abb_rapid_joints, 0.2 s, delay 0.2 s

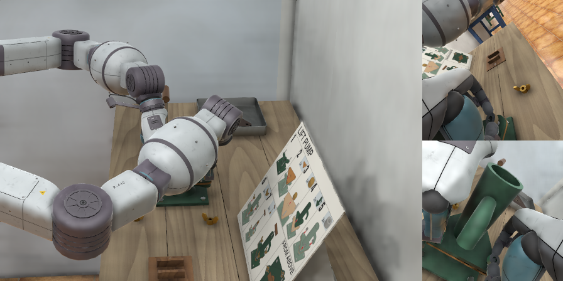R joints 109 25 -68 81 96 -70 -39, 814 61 76, 0 4 -100, 4 100 4, 7, tips 24 38 133, 27 75 135, 9 55 80. L joints 113 50 -79 114 87 -55 -16, 687 57 77, 11 -1 -99, -24 97 -4, 6, tips 24 -38 132, 27 -75 135, 9 -55 80. Torso joints 284. Base. Camera 671 -1567 944, 8 90 -43, 100 -9 1
T_ROB_R: MoveAbsJ [109.5,24.9,-68.4,80.9,96.3,-69.5,-38.5], vmax, fine, tool0;
T_ROB_R: g_MoveTo 6.6;
T_ROB_R: Set_thumb [23.8,38.1,133.0];
T_ROB_R: Set_index [26.5,74.8,135.4];
T_ROB_R: Set_middle [8.7,55.4,79.6];
T_ROB_L: MoveAbsJ [113.2,49.8,-78.7,114.3,87.4,-55.4,-16.0], vmax, fine, tool0;
T_ROB_L: g_MoveTo 6.4;
T_ROB_L: Set_thumb [24.5,-38.2,132.5];
T_ROB_L: Set_index [26.7,-74.9,134.5];
T_ROB_L: Set_middle [8.5,-55.1,80.3];
Set_torso [283.8];
Set_base [0.0,0.0,0.0];

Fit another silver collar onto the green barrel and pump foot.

T_ROB_R: MoveAbsJ [108.8,24.9,-68.5,80.8,95.9,-69.1,-38.9], vmax, fine, tool0;
T_ROB_R: g_MoveTo 0.0;
T_ROB_R: Set_thumb [24.1,41.9,131.6];
T_ROB_R: Set_index [26.9,71.1,134.0];
T_ROB_R: Set_middle [8.7,55.4,79.5];
T_ROB_L: MoveAbsJ [112.4,49.8,-78.9,114.2,86.6,-54.9,-16.2], vmax, fine, tool0;
T_ROB_L: g_MoveTo 0.0;
T_ROB_L: Set_thumb [24.2,-40.6,131.4];
T_ROB_L: Set_index [26.4,-72.8,133.6];
Set_base [0.1,0.1,0.0];
